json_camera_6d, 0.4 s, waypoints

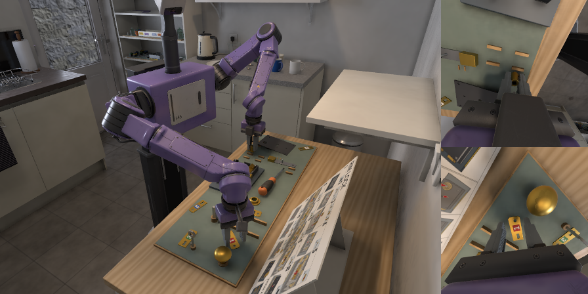R 41 261 819, 3 87 50, -94 19 -28, 39. L 142 -1 1263, 3 86 50, -88 -22 42, 17. Base. Camera 679, -3 -87 -50
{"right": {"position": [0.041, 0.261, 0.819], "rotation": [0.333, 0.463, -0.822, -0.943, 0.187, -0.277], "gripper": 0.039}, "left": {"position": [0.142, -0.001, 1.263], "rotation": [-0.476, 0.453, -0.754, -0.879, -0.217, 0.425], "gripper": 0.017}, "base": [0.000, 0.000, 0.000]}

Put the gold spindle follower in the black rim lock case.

{"right": {"position": [0.040, 0.261, 0.819], "rotation": [0.333, 0.462, -0.822, -0.943, 0.187, -0.277], "gripper": 0.039}, "left": {"position": [0.116, 0.006, 1.184], "rotation": [-0.549, 0.435, -0.714, -0.835, -0.253, 0.488], "gripper": 0.008}, "base": [0.000, 0.000, 0.000]}
